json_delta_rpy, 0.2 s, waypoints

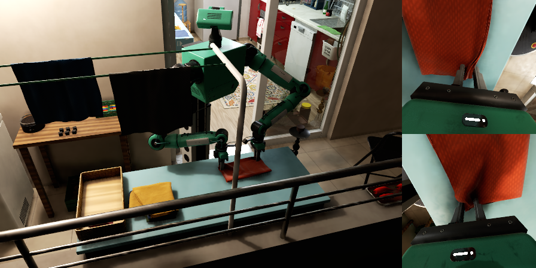R 323 -168 814, 10 -5 -99, 90 -42 11, 24. L 402 55 815, 11 -5 -99, -89 43 -12, 22. Base. Camera 1280 -1140 2013, -62 53 -58, 64 77 1

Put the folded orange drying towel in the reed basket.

{"right": {"position": {"x": 3.8, "y": -2.0, "z": -1.7}, "rotation": {"roll": -0.2, "pitch": -1.2, "yaw": -0.6}, "grip": 0.17}, "left": {"position": {"x": 2.3, "y": -0.5, "z": -1.7}, "rotation": {"roll": -0.2, "pitch": -0.7, "yaw": 0.0}, "grip": 0.16}, "base": {"forward": 0.0, "left": -0.1, "turn_left": 0.0}}
